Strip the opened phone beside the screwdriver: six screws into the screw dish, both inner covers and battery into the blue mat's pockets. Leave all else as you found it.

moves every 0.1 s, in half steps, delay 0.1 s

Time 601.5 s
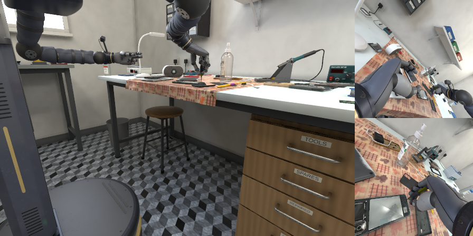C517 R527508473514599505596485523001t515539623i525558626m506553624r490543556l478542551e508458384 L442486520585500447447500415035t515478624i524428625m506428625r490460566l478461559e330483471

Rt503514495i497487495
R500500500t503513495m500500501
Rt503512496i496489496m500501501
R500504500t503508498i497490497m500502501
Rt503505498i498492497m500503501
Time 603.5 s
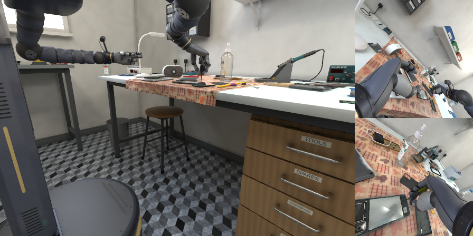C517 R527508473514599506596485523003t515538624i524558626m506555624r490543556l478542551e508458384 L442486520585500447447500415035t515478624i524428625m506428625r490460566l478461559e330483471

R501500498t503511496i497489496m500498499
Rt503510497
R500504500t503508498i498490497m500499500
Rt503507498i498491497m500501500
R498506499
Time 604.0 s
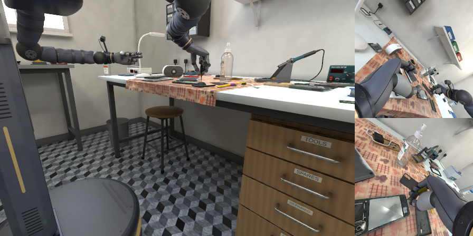C517 R527508473514599506596485523003t515538624i524558626m506555625r490543556l478542551e508458384 L442486520585500447447500415035t515478624i524428625m506428625r490460566l478461559e330483471

hold
Rm500499500
Rt503509497i498490496
Rt503510497m500498499
Rt503509497
hold
Rt503510496i498489496
Rt503511496m500498499
Rt503512496i497488496m500497499
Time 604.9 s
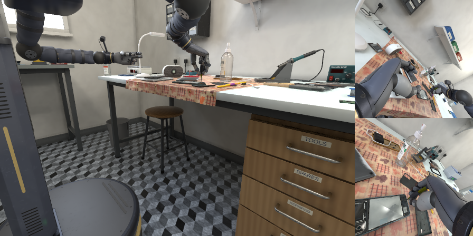C517 R527508473514599506596485523003t515538624i525558626m506555624r490543556l478542551e508458384 L442486520585500447447500415035t515478624i524428625m506428625r490460566l478461559e330483471

R500504500t503514495i497487495m500496499
Rt503515495
Rt503514495i497487495
R500502500t503513496i496489496m500498499
R500500500t503511496m500499499
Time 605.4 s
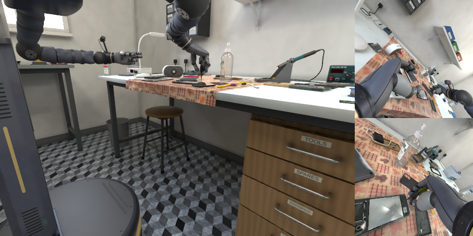C517 R527508473514599506596485523002t515539624i525557626m506554625r490543556l478542551e508458384 L442486520585500447447500415035t515478624i524428625m506428625r490460566l478461559e330483471

Rt503510497i497490496
R500504500t503507498i498491497m500501500
Rt503505499i499492498m500502501
R500506500r500500501
Rt503506498i498491497m500501500
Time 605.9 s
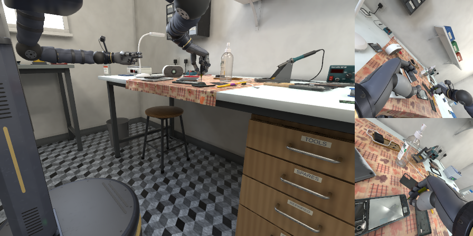C517 R527508473514599506596485523004t515538624i525558627m506555625r490543556l478542551e508458384 L442486520585500447447500415035t515478624i524428625m506428625r490460566l478461559e330483471

Ri498492497
Rt502505499i498493498l500500501
Rt503506498i498493497m500499500
Rt503509497i498491496m500498499
Rr500500499
Rt503509497i498491497m500498499l500500499
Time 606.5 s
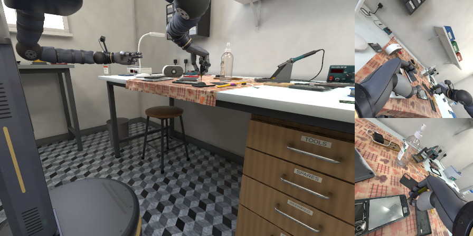C517 R527508473514599506596485523004t515538624i525557626m506555625r490543557l478542552e508458384 L442486520585500447447500415035t515478624i524428625m506428625r490460566l478461559e330483471

Rt503513495i497489496m500496498
Rt503515495i497488496
hold
hold
R500502500t504514495
Rt504512496i497489496m500497499
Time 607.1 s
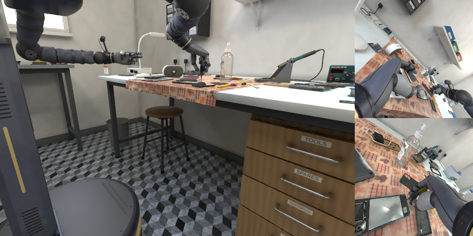C517 R527508473514599506596485523003t515539624i525557626m506555624r490543556l478542551e508458384 L442486520585500447447500415035t515478624i524428625m506428625r490460566l478461559e330483471

R500502500t503511496i497490496m500498499
Rt503510497m500499500
R500504500t503509497i497491497
Rt503508497i498491497
R500506500m500499500
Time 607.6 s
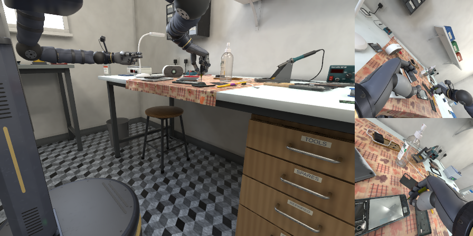C517 R527508473514599506596485523003t515538624i524558626m506555625r490543556l478542551e508458384 L442486520585500447447500415035t515478624i524428625m506428625r490460566l478461559e330483471

hold
Rt503509497i497490496
Rt503511497i497489496
Rm500498499
Rt503512496
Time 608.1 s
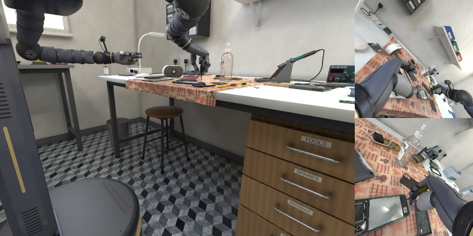C517 R527508473514599506596485523003t515538624i524558626m506555625r490543556l478542551e508458384 L442486520585500447447500415035t515478624i524428625m506428625r490460566l478461559e330483471

Rt503511496i498490496
Rt503510497i498490497m500499500
Rt502509497i498491497
Rt502508497
Rt502508498m500500499
Rt502506498i498492497m500501500
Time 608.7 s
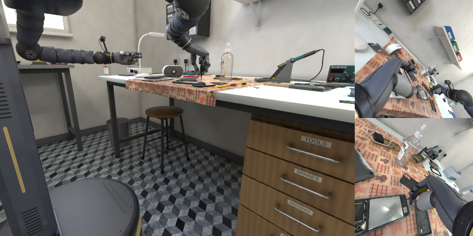C517 R527508473514599506596485523003t515538624i524558626m506555625r490543556l478542551e508458384 L442486520585500447447500415035t515478624i524428625m506428625r490460566l478461559e330483471

R500510500
R499514497t503508498i498491497m500499500
R499516497t503510497i498490497
Rt503512496i497489496m500497499
Rm500498499
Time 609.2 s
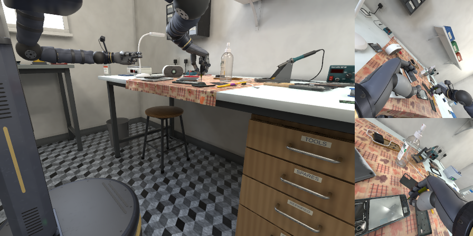C517 R527508473514599506596485523003t515538624i525557626m506555625r490543556l478542551e508458384 L441486520585500447447500415035t515478624i524428625m506428625r490460566l478461559e330483471

Rt503510497i497491497
R499514497t503509497i498491497m500499500
Rm500500501
Rt502508497
Rt502507498i498491497
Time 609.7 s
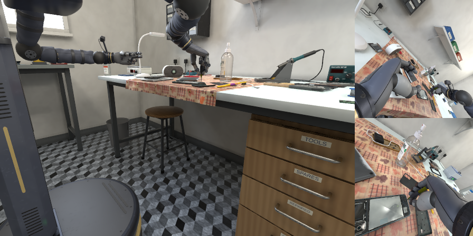C517 R527508473514599506596485523003t515538624i524558626m506555625r490543556l478542551e508458384 L442486520585500447447500415035t515478624i524428625m506428625r490460566l478461559e330483471

Ri498492497
Rt502506498m500500499
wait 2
Rt502509497i498490496m500499499
Rt503515495i498488496m500496499
Rt503516494i497487495m500496498
Rt503517494i497486495m500495498
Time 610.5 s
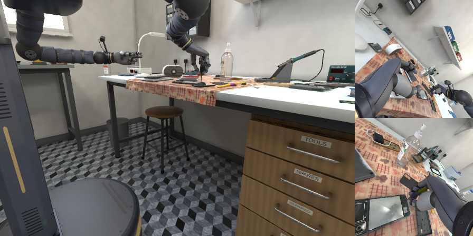C517 R527508473514599506596484523003t515538624i524557626m506555624r490543556l478542551e508458384 L442486520585500447447500415035t515478624i524428625m506428625r490460566l478461559e330483471

Rt503515494i497487495m500497498
R499514497497492501500t503514495i497488495m500497499
R499514497497482501500t503513496i497489496m500498499
R500514496499478502500t503512496
R500514496499476502500
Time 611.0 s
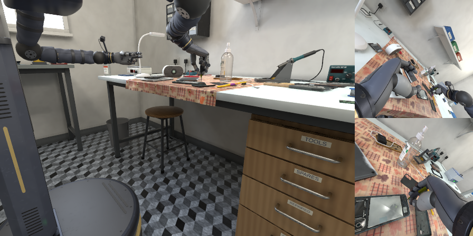C517 R527508473514599507594484529002t515539624i524557626m506554624r490543556l478542551e509458382 L442486520585500447447500415035t515478624i524428625m506428625r490460566l478461559e330483471

R502514497499476502500t503511496i497489496m500498499e512488477
R502514497499478502500t503510497i497490497m500499500
R499514497499486502500t503509497
hold
Rt502508498i498491497m500500499
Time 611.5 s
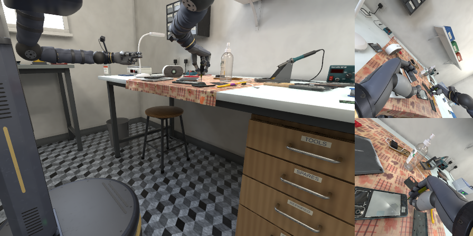C517 R527508473513599510587484547003t515538624i524558626m506555625r490543556l478542551e511455376 L442486520585500447447500415035t515478624i524428625m506428625r490460566l478461559e330483471

Rt502507498m500501500
Rt502506498i499492497
hold
hold
Rt502508498i497490497m500499500
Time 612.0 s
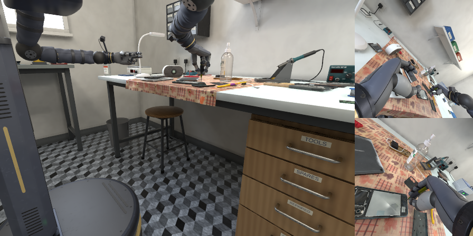C517 R527508473513599510587484547003t515538624i525558626m506555625r490543556l478542551e511455376 L442486520585500447447500415035t515478624i524428625m506428625r490460566l478461559e330483471

Rt503511496i497489496m500497499
Rt503512496
Rt503511496i498490496m500498499
Rt503509497m500499499
Rm500499500
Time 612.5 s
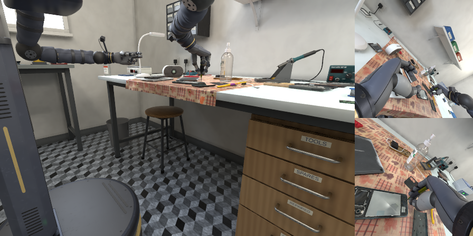C517 R527508473513599510587484547003t515538624i525557626m506554624r490543556l478542551e511455376 L442486520585500447447500415035t515478624i524428625m506428625r490460566l478461559e330483471

hold
R499514497497498501500t503511496i497489496m500498499
R499514497497490501500
R502514497498482503500
R502514497498478503500
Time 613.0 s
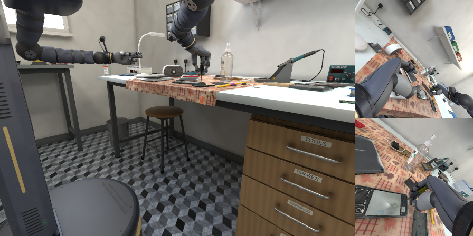C517 R527508473513599510585484550002t515538624i525557626m506554624r490543556l478542551e512455376 L442486520585500447447500415035t515478624i524428625m506428625r490460566l478461559e330483471

R500514496497478501500t503512496i497488496
R500514496497478501500t503513496
R500514496499478502500i497488495m500498499
R500514496499486502500t503512496
Rt503510497i497489496
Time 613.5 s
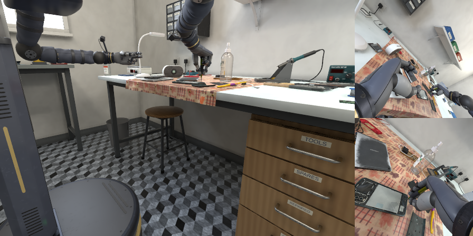C517 R527508473510599512573484566002t515539624i524557626m506554624r490543556l478542551e514452371 L442486520585500447447500415035t515478624i524428625m506428625r490460566l478461559e330483471

Ri497489496m500499500
Rt502509497
Ri498489496
Rt502508497i498490496
hold
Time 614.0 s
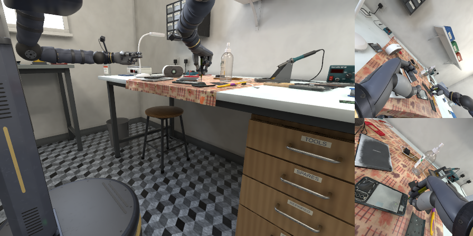C517 R527508473510599512572484568003t515539624i524558626m506555625r490543556l478542551e514452370 L442486520585500447447500415035t515478624i524428625m506428625r490460566l478461559e330483471

Rt502507498i497490497
Rt503510497i497489496
Rt503512496i497487496m500498499
Ri498488496
Rt503511497
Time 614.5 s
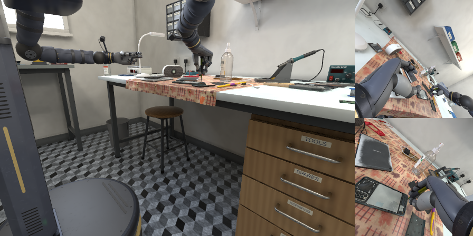C517 R527508473510599512572484568003t515538624i524558626m506555625r490543556l478542551e514452370 L442486520585500447447500415035t515478624i524428625m506428625r490460566l478461559e330483471

Rt502509497i497489496m500499500
Rt502508497i497490496
R499514497497498501500t502505498i497492497m501500500
R499514497497490501500t502504499
R500514496497482501500t502506498l501500501
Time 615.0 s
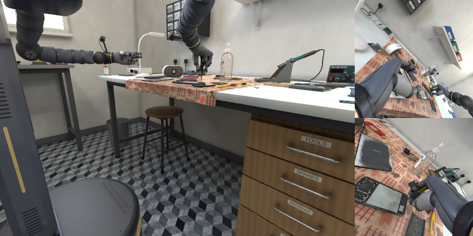C517 R527508473510599512572484568003t515538624i524558626m506555625r490543556l478542551e514452370 L442486520585500447447500415035t515478624i524428625m506428625r490460566l478461559e330483471

R500514496499478502500t502509497i498490496m500499499l501500500
R502514497499476502500t502510497m499498499
R502514497497476501500t502510497i498489496e509482494
R499514497497478501500t502513496i497488496m500497499
Rt502514495
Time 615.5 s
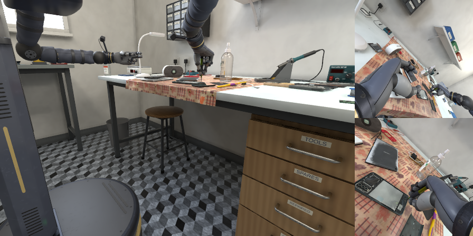C517 R527508472508599514556484581003t516538624i525558626m506554624r490543556l479541551e516448367 L442486520585500447447500415035t515478624i524428625m506428625r490460566l478461559e330483471

R500514496499496502500t502513496
Rt501511496i498489496m500499499
Rt501509497
Rt500507498i498490497m500501500
hold
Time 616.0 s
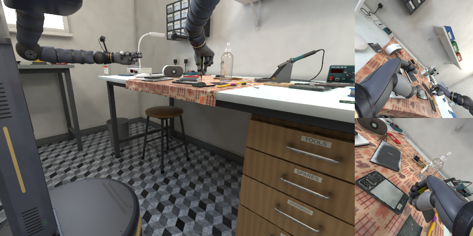C517 R527508472507599515552484584002t516539624i525558626m506554624r490543556l479541551e517446366 L442486520585500447447500415035t515478624i524428625m506428625r490460566l478461559e330483471

Rt500506498i497491497
hold
Rt500505498
Ri498491497
Rt500507498
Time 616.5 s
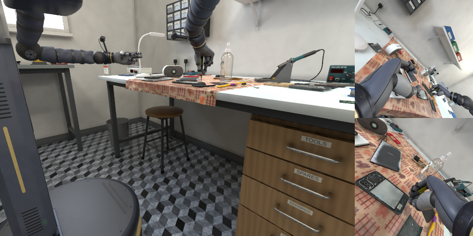C517 R527508472507599515552484584003t516538624i524558626m506555624r490543556l479541551e517446366 L442486520585500447447500415035t515478624i524428625m506428625r490460566l478461559e330483471

Rt500510497i498489496m500499500
Rt501512496i498488495m500498499
hold
Rt500510496i497489496
Rt500510497m500499500
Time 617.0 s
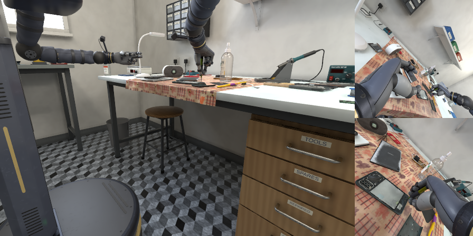C517 R527508472507599515552484584003t516538624i525558626m506554624r490543556l479541551e517446366 L442486520585500447447500415035t515478624i524428625m506428625r490460566l478461559e330483471

hold
R500508500t501512496i497487495m500498499
R501502503i498488496
R501498503497500501500t500510496i498489496m500499499
R502496501t500509497m500499500
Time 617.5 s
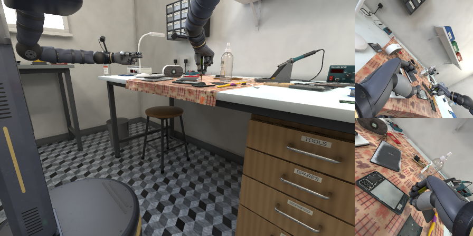C517 R527508472506599514552484584003t515538624i524558626m506554624r490543556l479541551e517446366 L442486520585500447447500415035t515478624i524428625m506428625r490460566l478461559e330483471

R499496502t500507498i498491497m500500501r499501499
R498498503t501505498
Ri498492497m500500499r499500500
Rt502505499i498493498r500499501l500500501
Rt502505499m500501500
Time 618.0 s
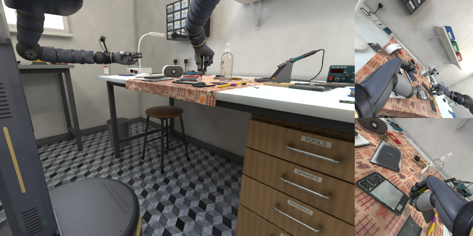C517 R527508473506599514552485584004t514537624i524557626m506555625r489543556l478542551e517446367 L442486520585500447447500415035t515478624i524428625m506428625r490460566l478461559e330483471

Rt502509498i498492498m500499500
Rt502509497i498492497m500498499
Rt502508497m500498499r500501499l500500499
Rt502505499i499494498m500499500l501500500
Rt502504499m501500500r500500501
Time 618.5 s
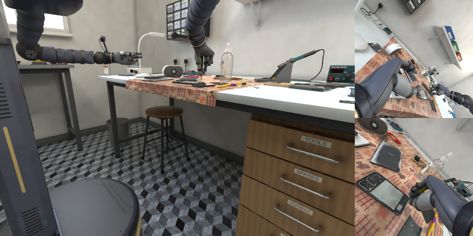C517 R527508473506599514552485584004t514537624i524557626m506555625r490542557l478541552e517446367 L442486520585500447447500415035t515478624i524428625m506428625r490460566l478461559e330483471

Rt502507498i499493498m500499500
Rt502506498
Rt502505499i498494498m500499500l500499501
Rt502504499i498495498m500500499r500499501
Rr500499502l500499502
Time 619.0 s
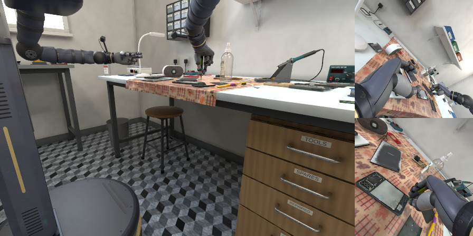C517 R527508473506599514552485584004t515537624i524557626m506555625r490542558l479541552e517446367 L442486520585500447447500415035t515478624i524428625m506428625r490460566l478461559e330483471

Ri499495498m500501500
hold
Rt501508498i499493498m500498500
R501498503r500501499l501501499
R501498506r500501498
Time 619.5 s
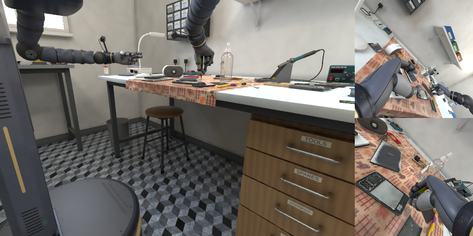C517 R527508473506599514552485584005t515537624i524557626m506556625r490541560l478540554e517446367 L442486520585500447447500415035t515478624i524428625m506428625r490460566l478461559e330483471

Rt502506498m500499499
R499500502t502504499i499495498
Rr500499501l500499501
hold
Rm500500501r500499502
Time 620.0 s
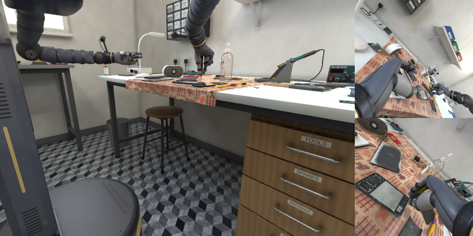C517 R527507474506599514552485584005t515536625i525557626m506556625r490542558l479541553e517446368 L442486520585500447447500415035t515478624i524428625m506428625r490460566l478461559e330483471

hold
hold
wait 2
Rt501504499i499496499m500499499l501500501
Rt501503499r500500501
hold
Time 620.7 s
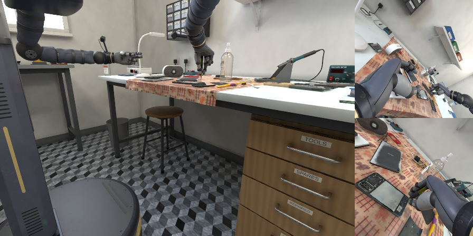C517 R527507474506599514552485584005t515536625i525557626m506556625r490541560l479540555e517446368 L442486520585500447447500415035t515478624i524428625m506428625r490460566l478461559e330483471

Ri499496499r500500501l500500501
Rt502505498
R501500498500508500500i499496498
R500502496503518499500
R500502496504518498500t501507498i498495498m500498499r500500499l500500499
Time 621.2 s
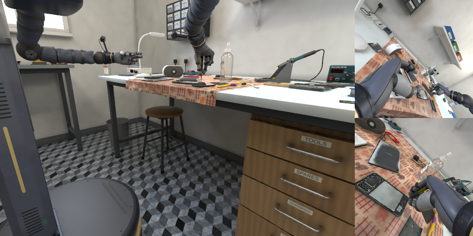C517 R528507474507599514556485582005t515536624i525557626m506556625r490541561l478540556e517446368 L442486520585500447447500415035t515478624i524428625m506428625r490460566l478461559e330483471

R502502497501512498500t502511497i498493498m500497499r500501498l500501498
R501502498500506500500t502514496i498491497m500495498r500500497
Rr500501497l501501498
Rt502512496l500501498
Rt502510497i498493498m499497499r500501498l500501498
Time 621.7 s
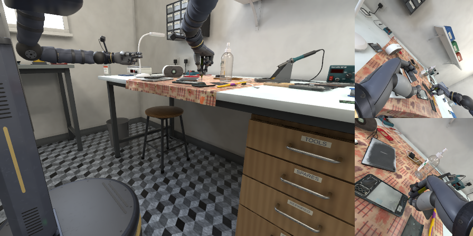C517 R528508473509599514562483577003t515537624i525557626m507555625r490542558l479541553e515449368 L442486520585500447447500415035t515478624i524428625m506428625r490460566l478461559e330483471

Rt502508498m499498499r499501498
Rt501507498i498494498m500499499
Rt501505498i499495498r499500500
Rt501504499m501500500r500499502l501499501
Rl501499502
Rt502507498m500499499r500499502
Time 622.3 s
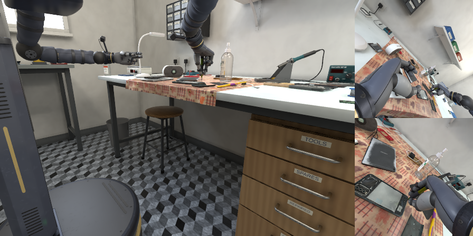C517 R528508473509599514562483577005t515537624i525557626m507556625r489542557l478542552e515449368 L442486520585500447447500415035t515478624i524428625m506428625r490460566l478461559e330483471

Rt502508498i498494498m499498499
Rr500500499
Rl500500499
hold
hold
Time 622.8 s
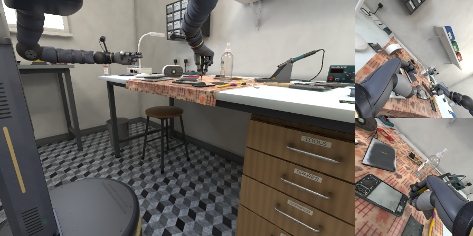C517 R528508473509599514562483577004t515537624i524557626m506556625r490542558l478541553e515449368 L442486520585500447447500415035t515478624i524428625m506428625r490460566l478461559e330483471

R498502499
Rt501506498i499494498
hold
Ri499495498
R499504502i499494498r500500501
R499506502t502508497i498493498m500498499
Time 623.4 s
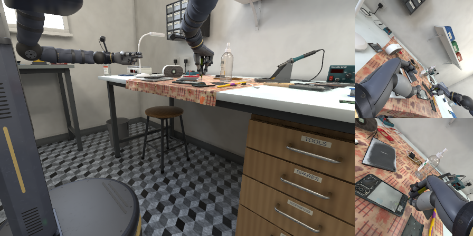C517 R528508473509599514562483577004t515537624i524557626m506556625r490542558l478541553e515449367 L442486520585500447447500415035t515478624i524428625m506428625r490460566l478461559e330483471

Rt502511496i498492497m500497498r500501499
Rt502512496m500496498l500501499
Rt502514495i498491497m500495498r500501498
Rt503516494i498490496m500494497
Rt503517493i497489496
Rt503517494l501500499
hold
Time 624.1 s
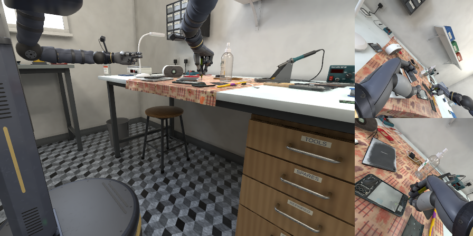C517 R527508473509599514562483577003t515538624i524557626m506555624r490543557l478542552e515449368 L442486520585500447447500415035t515478624i524428625m506428625r490460566l478461559e330483471

hold
hold
R498502499t503515494i498490496m500495498
R498500499
Rt503514495m500496498
Rt502513496i498490497
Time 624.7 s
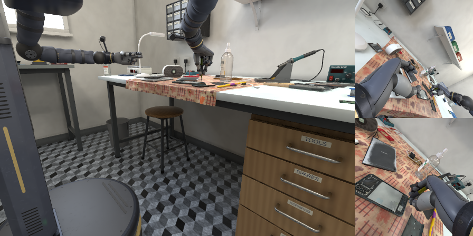C517 R527508473509599514562483577003t515538624i524557626m506555624r490543556l478542551e515449367 L442486520585500447447500415035t515478624i524428625m506428625r490460566l478461559e330483471

R500502500t502509497i499492498m500497499r500501499
R500504500
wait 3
Rt502509497i498493497m500498499
Rt502508498
Ri498494498
Rt502509497i498493498
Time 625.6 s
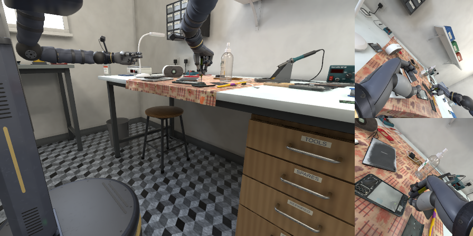C517 R527508473509599514562483577004t515537624i525557626m507555625r490544556l478542551e515449367 L442486520585500447447500415035t515478624i524428625m506428625r490460566l478461559e330483471

Rt502510497m499497499
Rt502509497
R498502499m500498499
R498500499t502508498i498493498
Rt502507498
Ri498493498r500499501l500500501
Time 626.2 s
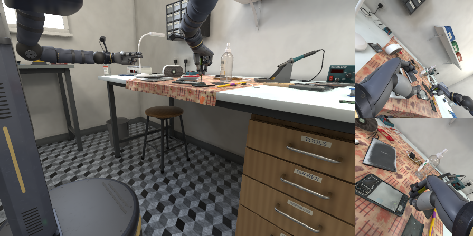C517 R527508473509599514562483577004t515538624i524558627m506556625r490544556l478542551e515449367 L442486520585500447447500415035t515478624i524428625m506428625r490460566l478461559e330483471

R498502499t501506498i499494497m500498499
R500504500t501504499i499495498m500499500r500499502l500499502
R500504500r500499502l501499502
Rt501506498i498494498m500499499r500499502l501499502
Rt502508498i498493498m500498499
Rr500501499l500500499
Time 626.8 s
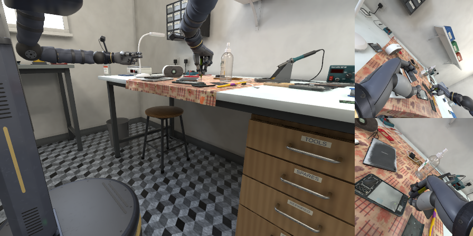C517 R527508473509599514562483577004t515537624i524558626m506556625r490542558l479541553e515449367 L442486520585500447447500415035t515478624i524428625m506428625r490460566l478461559e330483471

R500504500t502510496i498492497m500496498
Rr499501498l500501498
Rt502508497i499493498m500497499r499501498
Rt502510497i499492497
Rt502515495i498490497m499495498
Rt502516494i497489496m499494497
